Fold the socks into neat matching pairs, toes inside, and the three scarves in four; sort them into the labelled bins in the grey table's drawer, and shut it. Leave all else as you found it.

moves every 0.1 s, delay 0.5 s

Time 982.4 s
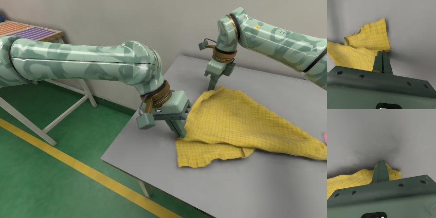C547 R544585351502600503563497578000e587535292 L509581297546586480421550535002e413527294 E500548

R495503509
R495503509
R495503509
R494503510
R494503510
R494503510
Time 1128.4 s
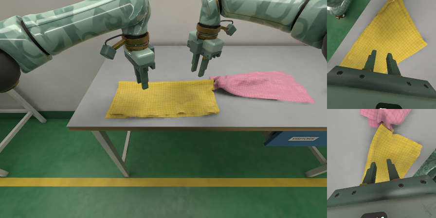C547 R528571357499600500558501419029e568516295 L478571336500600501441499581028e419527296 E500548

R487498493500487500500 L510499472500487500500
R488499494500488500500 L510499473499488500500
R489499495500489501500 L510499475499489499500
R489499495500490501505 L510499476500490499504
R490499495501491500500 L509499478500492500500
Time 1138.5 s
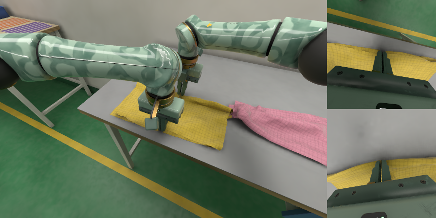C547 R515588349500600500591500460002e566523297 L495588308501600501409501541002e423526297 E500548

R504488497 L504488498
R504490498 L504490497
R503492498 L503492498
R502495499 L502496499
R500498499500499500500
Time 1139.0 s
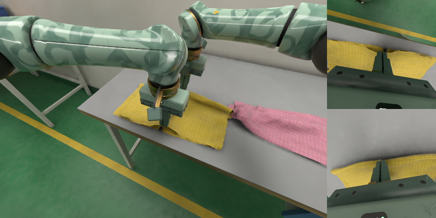C547 R516581348500600500591500459002e568519296 L497581307501600500409501541002e425521296 E500548

hold
L499499499
hold
R499500501 L497501500
R497501502 L495502501500500501500
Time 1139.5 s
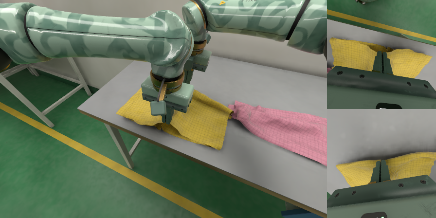C547 R518578347500600500591500459002e569517295 L498578306501600500409501541002e427518296 E500548

R495502502 L493503502
R495502502 L492504502
R495503501 L493506501
R496504500 L495507501
R498504500 L497508500
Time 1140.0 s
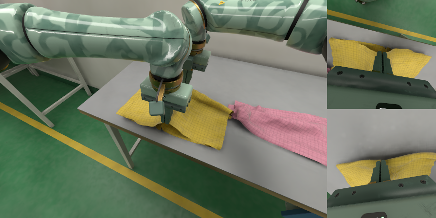C547 R517578348500600500591500460002e568517296 L497578307500600500409501541002e426518296 E500548

R499504500 L498508499
R499504500500501500500 L499508499
R499504500 L499507500
L499504500
hold
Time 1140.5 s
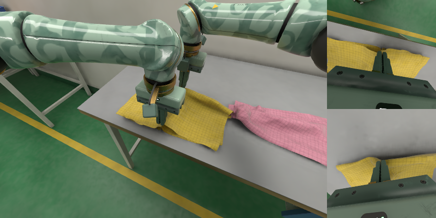C547 R515580349500600500591500460002e565519296 L494582308500600500409500541002e423521296 E500548

hold
L500499499500500500520
hold
hold
hold
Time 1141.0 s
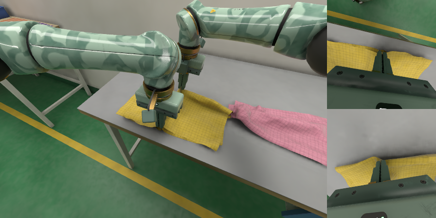C547 R514582349500600500591500459002e565520297 L493585308500600500409500541002e422523296 E500548

L500500499500500500516
hold
hold
L500499500
hold
hold
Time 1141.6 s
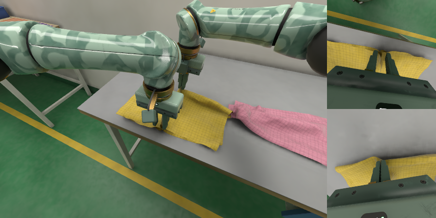C547 R514582349500600500591500459002e565520296 L493585308500600499409500541035e422523296 E500548

hold
L502500502
L504500506501500500503
L504500508
L504500508
L503502505
L502504503
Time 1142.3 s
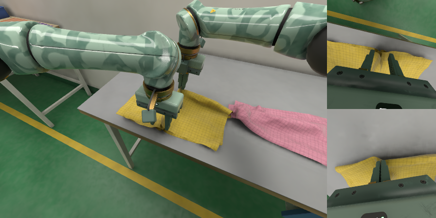C547 R514582349500600500591500459002e565520297 L494585308500600499409500541038e423523297 E500548

L502506501
L502508501
L501509500
L500508500
L500504499
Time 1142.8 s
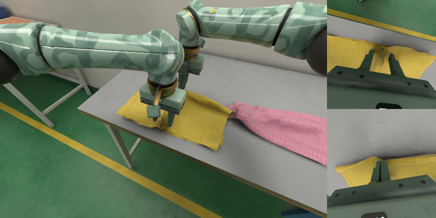C547 R514582349500600500591500459002e565520297 L496586312500600500409500541041e425524297 E500548

L500501499
hold
hold
hold
L500500499
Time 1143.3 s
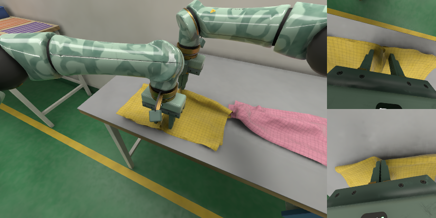C547 R514582349500600500591500459002e565520296 L496590312500600500409500541041e426527298 E500548

hold
L500501500
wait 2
L500500499
L500501499
L500501499500499500494
hold
L500501499
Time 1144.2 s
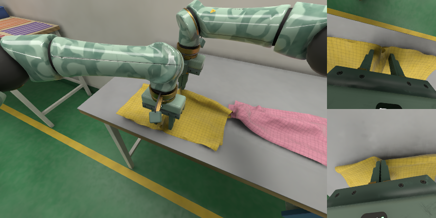C547 R514582349500600500591500459002e565520296 L496591312500600500409500541041e426528298 E500548

hold
L500501499500500500496
hold
L500501500500500500494
hold
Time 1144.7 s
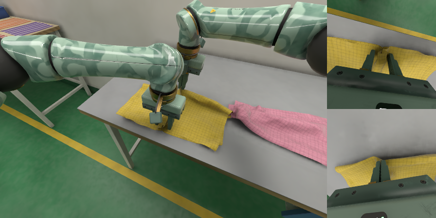C547 R514582349500600500591500459002e565520297 L496592312500600500408500540035e426528298 E500548

L500502499500500500495
hold
L500501499500501500494
hold
L500501500500500500495
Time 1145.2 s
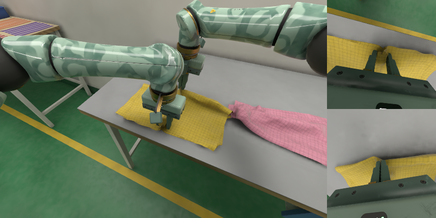C547 R514582349500600500591500459002e565520297 L496592312500600500408500540026e426528298 E500548

hold
L500502499500500500493
L500502499500500500493
L500500500500500500503
hold
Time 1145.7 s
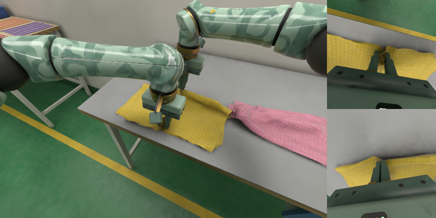C547 R514582349500600500591500459002e565520297 L496592312500600500409500541013e426528298 E500548

hold
hold
L500500499
L500500499500500500493
L500500500500500500493
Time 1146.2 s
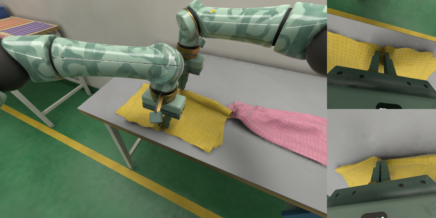C547 R514582349500600500591500459002e565520297 L496592312500600500409500541013e426528298 E500548

L500500500500500500495
L500500499500500500495
hold
hold
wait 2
L500497499
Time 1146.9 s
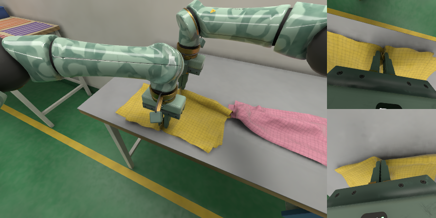C547 R514582349500600500591500459002e565520297 L496592312500600500409500541003e426528298 E500548

R501498499 L500493499
L501490499
R501497499 L501489498
R501496498 L501489498
R502496498 L501488498
R503495498 L502487498
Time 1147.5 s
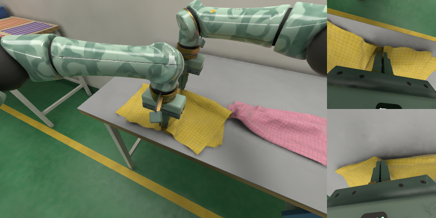C547 R515582349500600500591500459002e565520296 L496590312500600500409500541003e426527298 E500548

R503494498 L503487498
R503493498 L503487497
R503493498 L504487497
R503493498500499500500 L504487497
R504492498 L504488497
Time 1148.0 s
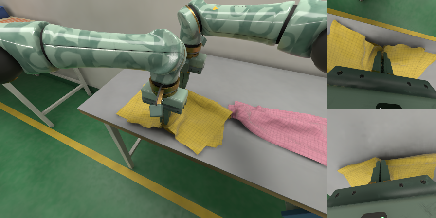C547 R516580348500600500591500459002e566519296 L497584312500600500409500541003e426523297 E500548

R504491497 L505489496
R504492497 L505490497
R503493498 L504491497
R502494498 L503493498
R502496499 L502496498
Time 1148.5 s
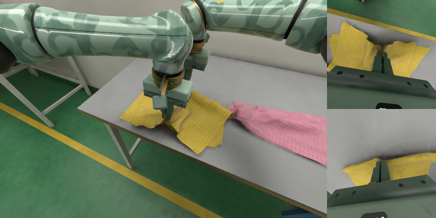C547 R517576347500600500591500460002e568516295 L499577310500600500409500540003e428518296 E500548

R501498499
hold
hold
R502495499 L502495498
R505491498 L505491497501501500500
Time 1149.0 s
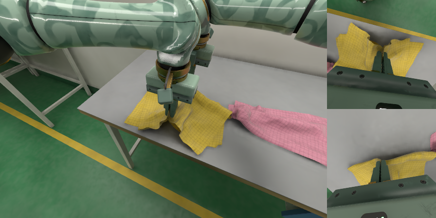C547 R519573347500600500591500459002e570514294 L501573309500600500409500540003e430515296 E500548

R507488496 L506488496
R507487496 L507487495500500500500
R508486496 L508486495
R509486495 L509485494
R510485495 L510484493
R511483494 L511484494
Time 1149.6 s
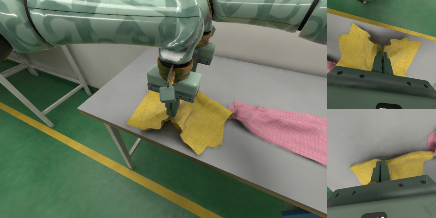C547 R520571346500600500591500459002e572513293 L503571308500600501409500541003e432513295 E500548

R511483494 L512484494
R512483494 L513483493
R512483494 L514483492
R513482494 L514483492
R513483494 L515483492
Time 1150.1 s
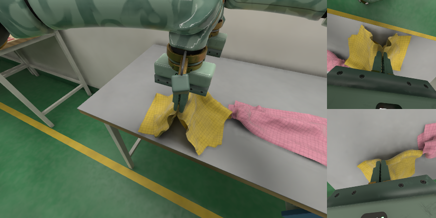C547 R525563344500600500591500459002e576508291 L507563306500600500409500541003e437507293 E500548

R514484494 L515483493
R514484493 L513484494500501500500
R514485493500501500500 L511485494500502500500
R514486494500503500500 L511486494500503500500
R514487495500505500500 L510488496500504500500
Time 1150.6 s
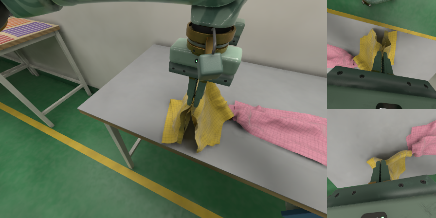C547 R532554341500600500591500459002e582503286 L515554302500600500409500541003e445501289 E500548

R514488495500505499500 L509489497500505500500
R515489496500505499500 L508489498500505500500
R514490496500504500500 L507490499500504500500
R513492496500504500500 L506491500500504500500
R511493497500504500500 L506493500500504500500
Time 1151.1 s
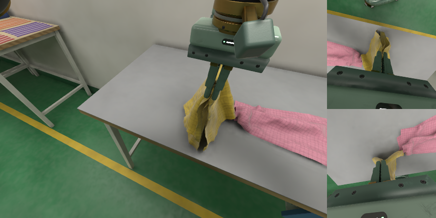C547 R540546338499600500590500456002e587499282 L522546299500600500410500544003e452497286 E500548

R509493497500503500500 L504494500501503500500
L502496499
hold
R500499500
hold
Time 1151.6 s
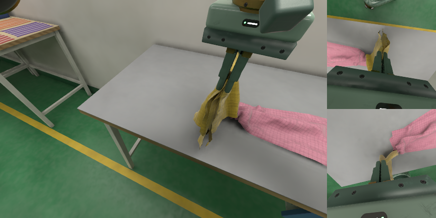C547 R548541336500600500586500448002e592497278 L526541299500600500415500552003e457496284 E500548

hold
hold
hold
hold
hold
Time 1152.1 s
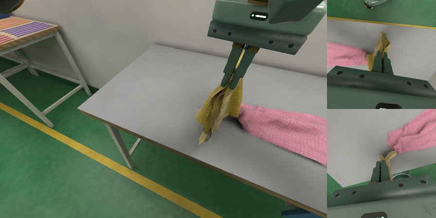C547 R549539335500600500585500447002e592496277 L527540299500600501415499553003e457496284 E500548

hold
hold
hold
hold
hold
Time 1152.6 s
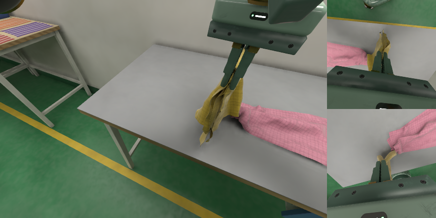C547 R549539335500600500585500447002e592496277 L527540299500600501415499553003e457496284 E500548

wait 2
R502499499501502500500 L499498501500502500500
R504498499501505499500 L498498503500504500500
R505497499501506499500 L498498504500506500500
R505497500501506500500 L497497505500507499500
R506498499501506500500 L497497505501507499500
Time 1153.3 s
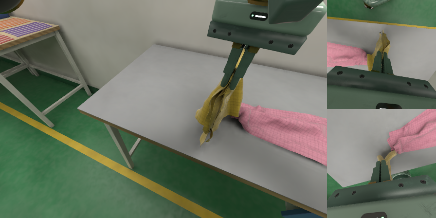C547 R549539335500600500585500447002e592496277 L527540299500600501415499553003e457496284 E500548

R506498499500507499500 L497497506501507500500
R506497498500508499500 L497497506501507500500
R506497498501509500500 L497497506501508500500
R507497498501509500500 L497497506501509500500
R507497498501509499500 L497497506501509500500
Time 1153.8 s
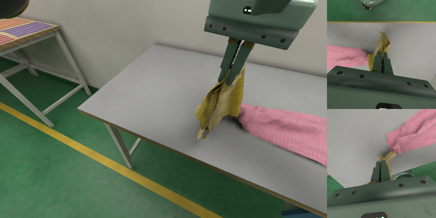C547 R552539335500600501579501438002e594496276 L526539302501600501422500563003e456497285 E500548

R507497497501510499500 L497498508501509500500
R507497497501510500500 L497498508501510500500
R507498496502510500500 L498498507501510500500
R506498496502510500500 L498497508502510499500
R506497495501510500500 L498497508502510500500
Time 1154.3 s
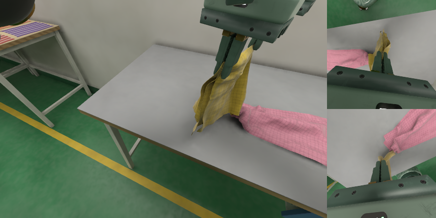C547 R556537334501600503567501426002e596496274 L524537306501600503433499574003e456499286 E500548

R506497495501510499500 L497498508502510500500
R506498495502510499500 L499498508502511500500
R505498494502511500500 L498498509503511500500
R505498494502511500500 L499498508503510500500
R505499494502510500500 L499499508502510500500e501509504
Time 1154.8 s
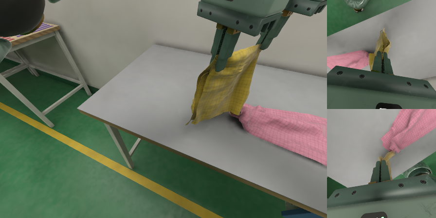C547 R559536332502600505552504414002e600496271 L523536311502600505448497586003e456502288 E500548

R504499494502510500500 L499499508502510500500
R504499495502510500500 L499499509503510500500
R503499495502510500500 L500499508503510500500
R503499495502510500500 L500499508502510500500
R503499494502509500500 L500499508503509500500
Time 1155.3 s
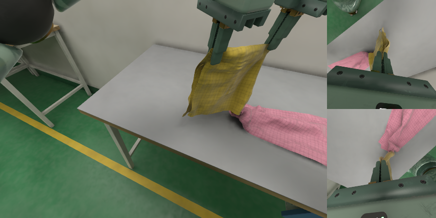C547 R562536330504599509534507406002e604497268 L522536316504600508467494594003e456505289 E500548

R502499494502509500500 L500500508503509500500
R502499495502509500500 L501499507503508501500
R502499495502508500500 L501499507502508501500
R502500495502508501500 L501500507502508500500
R501500495501507501500 L500500507502507500500
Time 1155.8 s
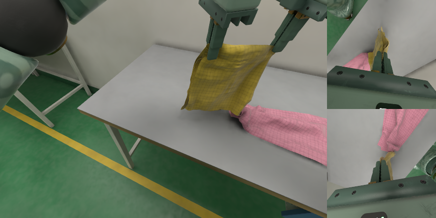C547 R564536327506599513515512402002e607497266 L522536321505599512485489598003e457509290 E500548

R500500496501507500500 L500499506502506500500
R501499496502506500500 L501499505502506500500
R501499496501505500500 L501499504502506500500
R501499497501505500500 L501499504502505500500
R500499498
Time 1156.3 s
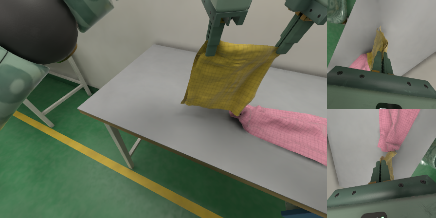C547 R565536325507599516500516401002e609498264 L523536325507599515501485599003e459511291 E500548

hold
hold
hold
hold
hold
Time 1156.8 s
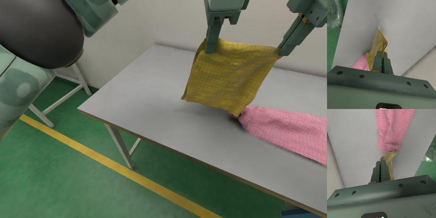C547 R566536323508598517490518402002e610499263 L523536328508598517510482598003e460513291 E500548

hold
hold
hold
hold
hold
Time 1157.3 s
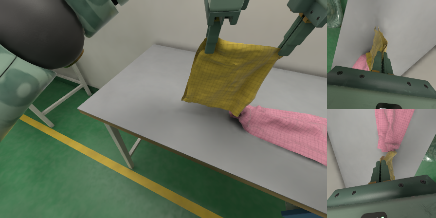C547 R566536323508598517491518402002e610499263 L523536328508598517509482598003e459513291 E500548

R498499501 L499499500 B500500498
R497499502 L497499501 B499501496
R496500503500499500500 L495500502500499500500 B498502495
R494499505500498500500 L494499503500498500500 B498503493
R493499507501498500500 L493499504500498500500 B497503490
R492500508501498500500 L491499505500498500500 B497503488
